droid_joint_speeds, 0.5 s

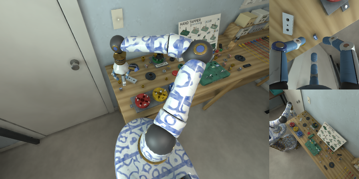R joints 57 56 93 112 -58 80 -61, 465 21 123, 1 0 -100, -39 92 0, 49, tips 0 -33 146, 28 16 147, -28 16 147. Torso joints 521. Base. Head -22 55. Camera 7 124 675, 53 -21 -82, -37 -93 0

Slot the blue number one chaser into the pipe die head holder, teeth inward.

[-0.22, 0.24, -0.11, -0.01, -0.26, 0.00, -0.76, 0.66, 0.000, 0.000, 0.000, 0.000, 0.000, 0.000, 0.000, 0.000, 0.000, 0.002, 0.000, 0.000, 0.000, 0.00, 0.00]
